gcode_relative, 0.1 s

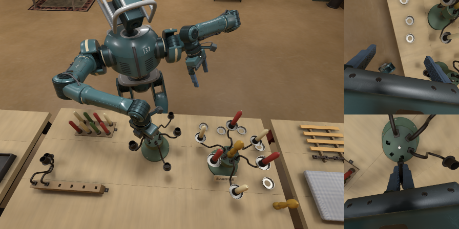R 522 -31 200, -1 0 -100, 75 66 0, 8. L 328 287 311, 30 30 -91, 72 -69 1, 110. Base. Camera 851 -12 846, -54 16 -83, 27 96 1

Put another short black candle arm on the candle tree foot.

T1 G91 G1 X1.4 Y0.4 Z-3.5 A-0.2 B-0.3 C0.1 S0.0
